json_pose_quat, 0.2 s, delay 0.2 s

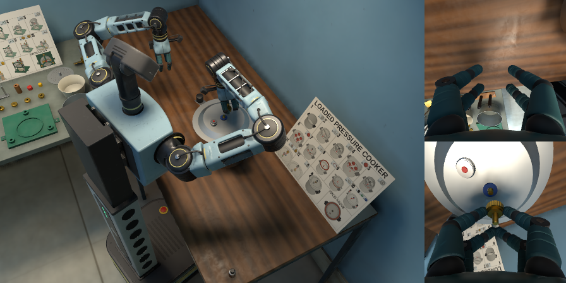R 403 -95 254, 24 -11 -96, 64 76 7, 22, tips 18 -19 130, 19 19 130, -19 6 126, -19 -4 125. L 363 295 233, 0 0 -100, -41 -91 0, 39, tips 18 28 131, 19 -28 131, -19 -27 131, -19 27 131. Base. Camera -290 -797 1282, 40 47 -78, 76 -65 0
{"right": {"position": [0.403, -0.095, 0.254], "rotation": [0.132, 0.345, 0.929, -0.010], "gripper": 0.022, "thumb": [0.018, -0.019, 0.130], "index": [0.019, 0.019, 0.130], "middle": [-0.019, 0.006, 0.126], "ring": [-0.019, -0.004, 0.125]}, "left": {"position": [0.363, 0.295, 0.233], "rotation": [0.002, -0.978, 0.208, 0.001], "gripper": 0.039, "thumb": [0.018, 0.028, 0.131], "index": [0.019, -0.028, 0.131], "middle": [-0.019, -0.027, 0.131], "ring": [-0.019, 0.027, 0.131]}, "base": [0.000, 0.000, 0.000]}

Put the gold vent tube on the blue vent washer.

{"right": {"position": [0.391, -0.087, 0.252], "rotation": [0.155, 0.208, 0.965, -0.036], "gripper": 0.008, "thumb": [0.018, 0.004, 0.119], "index": [0.017, -0.018, 0.108], "middle": [-0.019, -0.016, 0.111], "ring": [-0.019, 0.016, 0.112]}, "left": {"position": [0.364, 0.295, 0.233], "gripper": 0.040}}
